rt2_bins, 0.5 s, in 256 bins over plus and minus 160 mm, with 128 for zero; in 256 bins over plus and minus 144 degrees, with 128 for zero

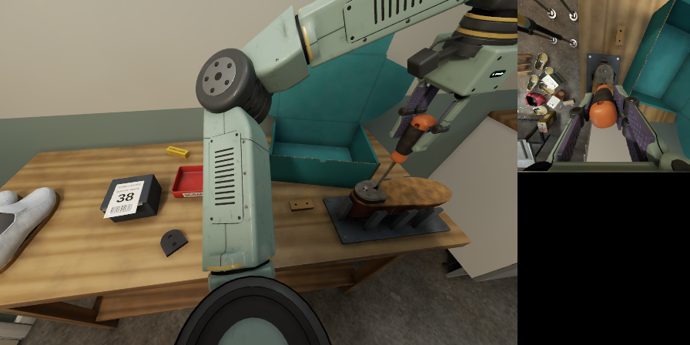R 505 -311 300, 2 -3 -100, 99 12 2, 32. Base. Head -4 46. Camera 236 -5 500, 69 -5 -72, -7 -100 0

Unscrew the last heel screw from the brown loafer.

0 127 126 127 128 129 177 205 128 128 128 128 128
